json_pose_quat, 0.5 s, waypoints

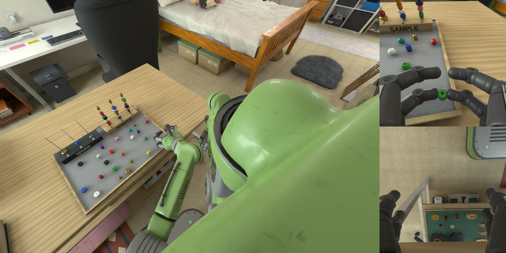R 286 -450 -5, 0 0 -100, 1 100 0, 126, tips 18 -74 147, 18 74 147, -18 74 147, -18 -74 147. L 459 -279 48, 85 -16 -50, -18 -98 0, 9, tips 18 14 129, 18 -10 129, -18 -13 131, -18 14 130. Base. Camera 81 -57 675, 40 -44 -81, -74 -68 0
{"right": {"position": [0.286, -0.450, -0.005], "rotation": [0.001, -0.004, -1.000, -0.001], "gripper": 0.126, "thumb": [0.018, -0.074, 0.147], "index": [0.018, 0.074, 0.147], "middle": [-0.018, 0.074, 0.147], "ring": [-0.018, -0.074, 0.147]}, "left": {"position": [0.459, -0.279, 0.048], "rotation": [0.047, 0.861, -0.080, 0.499], "gripper": 0.009, "thumb": [0.018, 0.014, 0.129], "index": [0.018, -0.010, 0.129], "middle": [-0.018, -0.013, 0.131], "ring": [-0.018, 0.014, 0.130]}, "base": [0.000, 0.000, 0.000]}

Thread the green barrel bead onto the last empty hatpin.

{"left": {"position": [0.507, -0.218, 0.124], "rotation": [0.036, 0.864, -0.062, 0.498], "gripper": 0.008, "thumb": [0.018, 0.015, 0.130], "middle": [-0.018, -0.010, 0.129], "ring": [-0.018, 0.010, 0.128]}}
